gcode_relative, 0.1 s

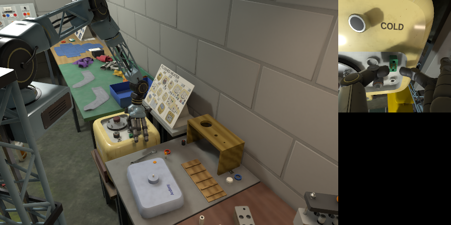R 636 -178 31, -27 10 -96, -72 -68 13, 23, tips 0 -24 158, 30 118 163, 0 22 160, -30 118 163. Camera -456 -644 878, 83 19 -52, 23 -97 0

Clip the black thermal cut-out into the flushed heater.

G91 G1 X-5.1 Y-17.4 Z9.7 A-1.3 B-1.4 C-2.7 S23.1
M100 (ring) 0.0 1.2 -0.2
